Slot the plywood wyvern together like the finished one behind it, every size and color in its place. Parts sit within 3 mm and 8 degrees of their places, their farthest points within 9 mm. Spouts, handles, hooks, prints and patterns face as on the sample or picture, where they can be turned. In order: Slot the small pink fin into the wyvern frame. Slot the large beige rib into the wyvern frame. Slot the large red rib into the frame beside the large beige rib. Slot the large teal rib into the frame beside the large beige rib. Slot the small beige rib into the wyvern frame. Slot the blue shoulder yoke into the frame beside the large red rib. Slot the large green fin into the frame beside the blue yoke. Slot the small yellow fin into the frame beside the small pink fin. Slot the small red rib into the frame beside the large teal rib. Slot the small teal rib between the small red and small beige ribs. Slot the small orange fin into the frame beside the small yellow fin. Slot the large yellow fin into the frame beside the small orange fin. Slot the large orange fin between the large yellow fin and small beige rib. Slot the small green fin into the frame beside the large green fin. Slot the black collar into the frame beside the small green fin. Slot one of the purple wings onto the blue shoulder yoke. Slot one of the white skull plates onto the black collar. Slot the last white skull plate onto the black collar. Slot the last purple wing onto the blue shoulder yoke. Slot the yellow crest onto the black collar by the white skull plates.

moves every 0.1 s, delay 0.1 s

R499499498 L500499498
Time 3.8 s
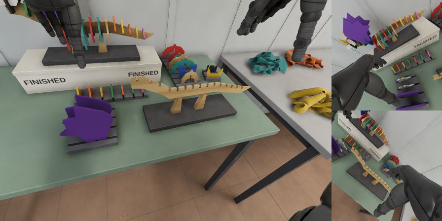C546 R549523322500600500454500589096t515488623i521606624m504606625r487607622l472604602e616529294 L455542334500600500546500411096t515512623i521394624m504394625r487393622l472396602e413520259 E473535

R500496498 L500496498
R500490497e498497504 L500490497e503501503
R501483496501500500500e497491505 L500482497501500500500e505499503
R500478496e497486505 L500477497e508495502
R500474497501500500500e496482504 L500474497e510490501
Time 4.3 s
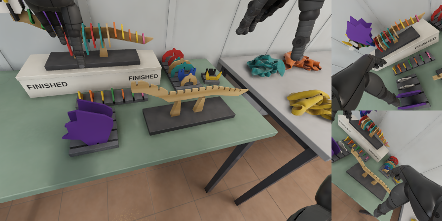C544 R548523324499600501454499589096t515488623i521606624m504606625r487607622l472604602e613531298 L453541336500600501546501411096t515512623i521394624m504394625r487393622l472396602e413525262 E473535

R500476498e497482503 L500476498e509488500
R500476499e497481502 L499476499e509486499
R499478499e499481500 L499478499e508486499
R499479499e500481499 L499480499e507485498
R499478499e500480499 L500478499e508484498
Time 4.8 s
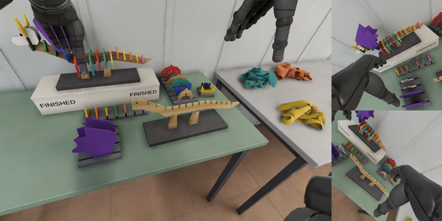C541 R544525332499600501454499589096t515488623i521606624m504606625r487607622l472604602e608534307 L449543343500600500546500411096t515512623i521394624m504394625r487393622l472396602e413531268 E473535

R499475499e498479500 L500475499e509482498
R499478499e499481499 L499479499e507484498
R499481499e499483499 L499482499e506486499
R499483499e499485500 L499484499e506488499
R499480499e498483501 L499480499e507486500
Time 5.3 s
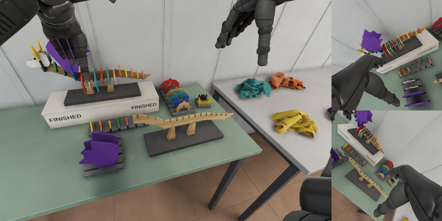C539 R541526337499600501453499588096t515488623i521606624m504606625r487607622l472604602e604537313 L446545349500600500546500411096t515512623i521394624m504394625r487393622l472396602e414536273 E473535

R499477499500500500500e497481501 L499478499e508484500
R499480499e498484501 L499481499e507486501
R499483499e497486502 L499484499e507489501
R498484500500500500500e499486501 L499484500500500500500e508491502
R499488500e502488498 L499490500e507496503
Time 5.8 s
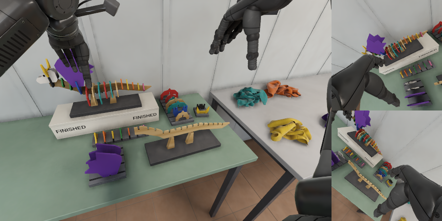C537 R538529342499600500453499588096t515488623i521606624m504606625r487607622l472604602e600540318 L444548353500600500546500411096t515512623i521394624m504394625r487393622l472396602e415541277 E473535

Le505502502
hold
R499498498500500500500
hold
hold
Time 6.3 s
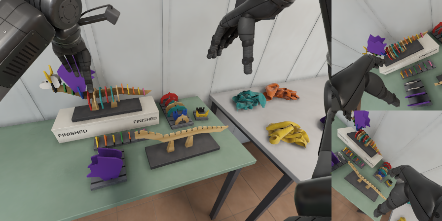C537 R538530343499600500453500589096t515488623i521606624m504606625r487607622l472604602e600541318 L443550354500600500546500411096t515512623i521394624m504394625r487393622l472396602e415544278 E473535

hold
Re501500499 L500489498e502489499
L500481498e503480497
L500478498e503474495
L499482498e503478496
L499493498e499487496
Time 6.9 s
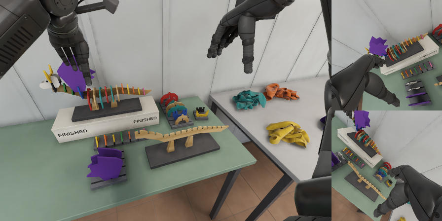C537 R538530343499600500453499589096t515488623i521606624m504606625r487607622l472604602e600540317 L443543354500600500546500411096t515512623i521394624m504394625r487393622l472396602e416535276 E473535

L499506498e494495496
L498508499e495498497
hold
L500499498
hold
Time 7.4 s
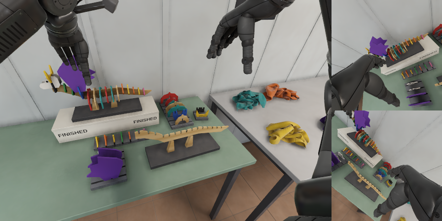C537 R538530343499600500453500589096t515488623i521606624m504606625r487607622l472604602e601540317 L443545354500600500547500411096t515512623i521394624m504394625r487393622l472396602e414534275 E473535

hold
hold
hold
L498498497
hold
hold
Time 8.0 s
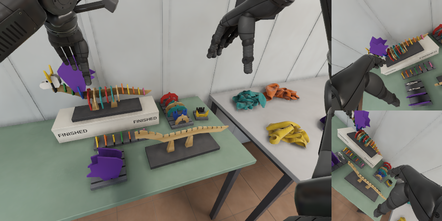C537 R538530343499600500453499589096t515488623i521606624m504606625r487607622l472604602e600540317 L443544354500600500546500411096t515512623i521394624m504394625r487393622l472396602e414534275 E473535

hold
B501498500
B506491502
B514480505
B521470508
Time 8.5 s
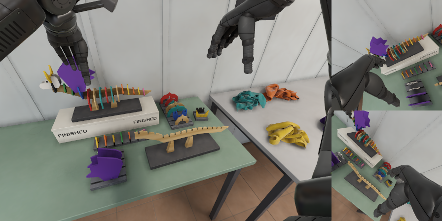C536 R538529343500600501453499588096t515488623i521606624m504606625r487607622l472604602e602541321 L443544354500600501547501411096t515512623i521394624m504394625r487393622l472396602e416534278 E473535

R503503507499500500500 B526461509
R502502506 B531454511
B534451512
B535450512
B534450512
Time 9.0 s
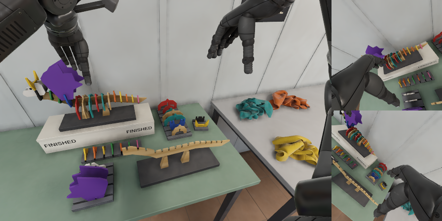C537 R538530343499600500454500589096t515488623i521606624m504606625r487607622l472604602e601541321 L443544354500600500546500411096t515512623i521394624m504394625r487393622l472396602e415534277 E473535

B532453511
B528459510
B523467508
B516477506
B509487503
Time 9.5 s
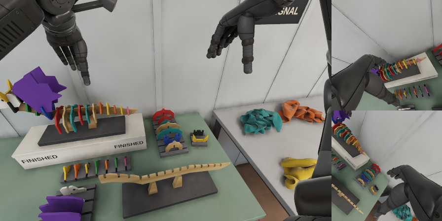C537 R538530342499600500453500588096t515488623i521606624m504606625r487607622l472604602e599540317 L443544353500600500546500411096t515512623i521394624m504394625r487393622l472396602e413534273 E473535

hold
hold
hold
hold
hold
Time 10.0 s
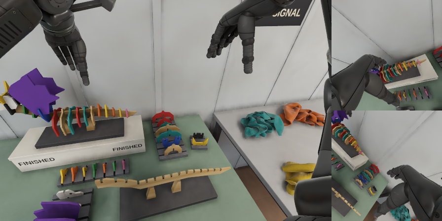C536 R538529343500600501453499588096t515488623i521606624m504606625r487607622l472604602e601540319 L443544354500600501546500411096t515512623i521394624m504394625r487393622l472396602e414534276 E473535

hold
hold
hold
hold
hold
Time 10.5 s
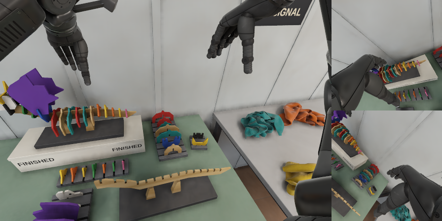C537 R538530343500600500453500589096t515488623i521606624m504606625r487607622l472604602e600540318 L443544354500600500546500411096t515512623i521394624m504394625r487393622l472396602e414534274 E473535

hold
Rr500499500
Ri501500500m501500500r500482501l500495503
Ri502500500r501452490l503467506
Rm502500500r502437461l507440489
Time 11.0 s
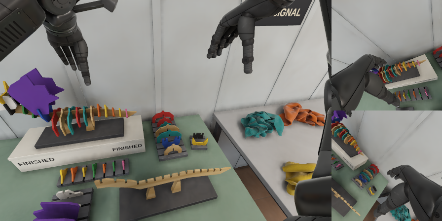C537 R538530343499600500453500589096t515488623i522605624m504606625r487597623l472602604e600540318 L443544354500600500546500411096t515512623i521394624m504394625r487393622l472396602e414534275 E473535

Ri502500500r502454449l507441461
Rr502480458l503468454
Rr501497482l501493467
Rl501501490
Rt500502501i500495501m500498500r500500495l500500496
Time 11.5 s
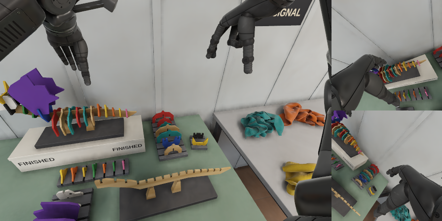C537 R538530343500600500453500589096t515488623i524605624m506606625r490540571l478539562e600540318 L443544354500600500546500411096t515512623i521394624m504394625r487393622l472396602e414534275 E473535

R496497496500502500500t500507501i500489501m500492500l500500498
R492497492500505500500t500511501i500486501m500488500e497492500
R483506485501509500500t500512501i500488500m500488500e500488496
R474517478501514500500t500513500i500489500m500488500e500485495
R469527475501517500500t500512500i500489500m500488500e496481496
